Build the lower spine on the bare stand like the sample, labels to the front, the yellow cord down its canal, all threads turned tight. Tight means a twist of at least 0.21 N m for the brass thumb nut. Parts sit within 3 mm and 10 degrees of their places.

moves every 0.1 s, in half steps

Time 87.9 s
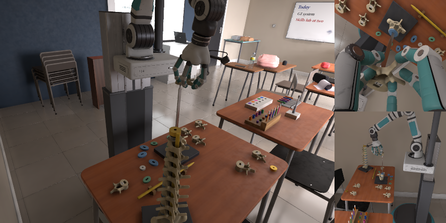C526 R523557427488597519408496462039t500471644i526491643m514520643r486527645l471486645e483441487

R498504501
R498504501
hold
hold
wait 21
R498508501
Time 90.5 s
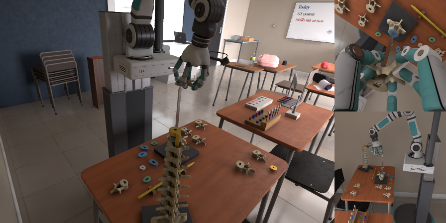C526 R524558427488597519408496462039t500471644i526491643m514520643r486527645l471486645e484441486

R496520501
R496526501
R498528501
R498540501
R496558501
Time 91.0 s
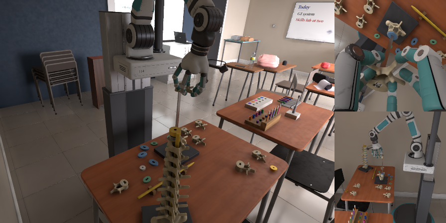C526 R524566427487597519408496462039t500471644i526491643m514520643r486527645l471486645e486443483

R496578501
R498590501
R498596501
R498598501
R496598501
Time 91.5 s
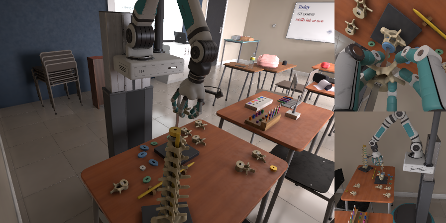C526 R524590427487597520408495462039t500471644i526491643m514520643r486527645l471486645e495451469

R496594501
R498582501
R498568501
R498550501
R498534501r501493498l506506497
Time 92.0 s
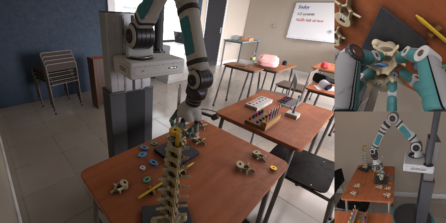C526 R523611427487597519408496462039t500471644i526491643m514520643r486527645l471486645e503462458

R499516498t500497500i501500500m502504501r499496499l502504498
R501504497t500490502i509497502m507510503r494503501l494502501
R502498495t500487503i515496503m510514504r490508502l489500502
R502498495t500489502i514496503m509512503r490508502l489500502
R502498495r491506501l491500501
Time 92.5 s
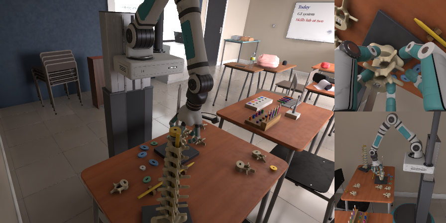C526 R524614426488597519408496462064t500459647i537488646m523532646r478533646l462487647e504464456

R502498495r496502500l496500500
R502498495r499500500l499500500
R501498497
R499498498l501500500
hold
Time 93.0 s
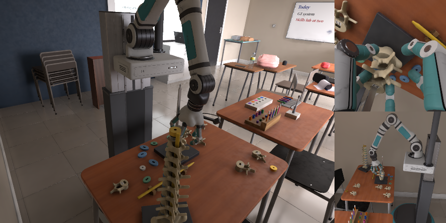C526 R525613425488597519408496462070t500457647i541487647m525535647r474535647l459487647e504465456

hold
hold
R498478501
R501460497
R514452480
R522452459498506501500t500502500i498500500m499498500r501499500l502501500
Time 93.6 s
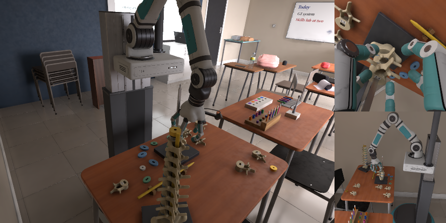C526 R527607423488597519408496462070t500457647i541487647m525535647r474535647l459487647e502461459

R494452434494528502500t500505500i495501500m497496500r503496500l505502500
R456454420489550504500m497496500
R425470424482568504500t500501500i499501500m499499500r501499500l501500500
R414492441480580503500t500504499i494502498m496495498r504495498l506502498
R411528475482584502500t500501500i499501500m499499500r501499500l502500500
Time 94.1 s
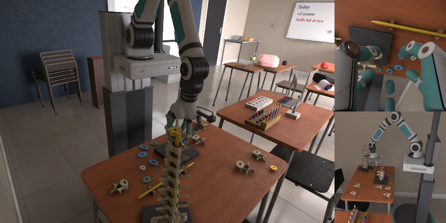C526 R515599405493599512401492511061t500461646i537488646m522531646r477531646l464488646e492458457

R413558506482582502500t500502499i497501499m498497499r502498499l503501499
R422578533485574499500t500505499i494502499m496494499r504495499l506502499
R433586546487564498500t500500501i500500501m501501501r500500501l499500501
R445590544489552498500t500499501
R457584536493542498500r498503501
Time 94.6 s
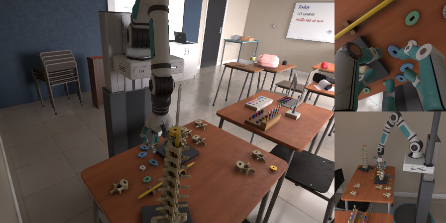C526 R496619411499600502428498570055t500464647i533489646m521529647r479528646l467489647e486463449

R474568522496526499500
R487548511497510499500l499500500
R496526506
hold
hold
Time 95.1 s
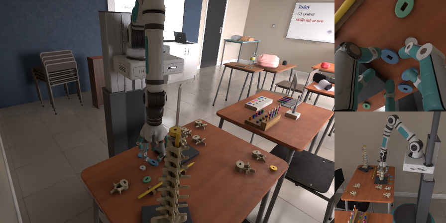C526 R493630414500600500437500578058t500463647i535489647m522530647r478530647l465489647e485470442

hold
hold
R500512500
R500524500500502500500
R498532501
R498532501
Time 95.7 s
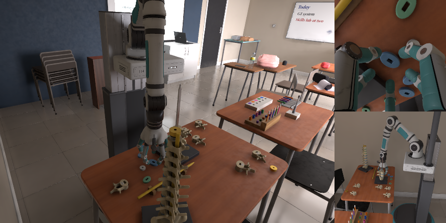C526 R493635414500600500438500578058t500463647i535489647m522530647r478530647l465489647e486474439

R499530503
R498524501
R499514503
hold
hold
Rt500502500i498500500m499498500r501499500l502500500
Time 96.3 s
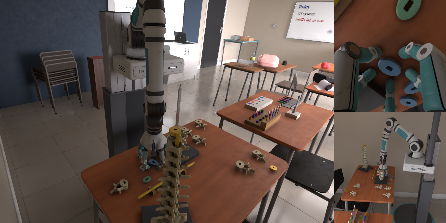C526 R493640414500600500438500578058t500463647i534489647m522530647r478530647l466489647e487478437

Rt500505500i495502500m497495500r503496500l505502500
Rt500508500i491503500m494492500r505493500l508503500
Rt500510500i489504500m493490500r506491500l510503500
Rt500502499i498501499m498498499r501498499l502501499
Rt500505498i493502497m496494497r504494497l507502497
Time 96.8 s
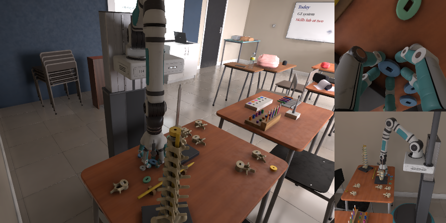C526 R493640414500600500438500578040t500472646i526492646m517523646r483523646l474492646e487478437

Rt500508497i489503495m493491495r507491495l511504495
Rt500510497i488504495m492489495r508490495l513504495
Rm492491496r506492496l511503496
Ri496501499r505492497l510503496
R498498501m491492495
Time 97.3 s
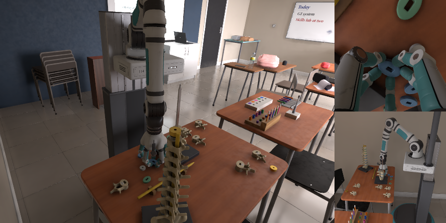C526 R493640414500600500438500578035t500474646i518494643m516520646r485520645l477493645e487478436

R498486501
R498470501
R499456503
R500452500
R500456500
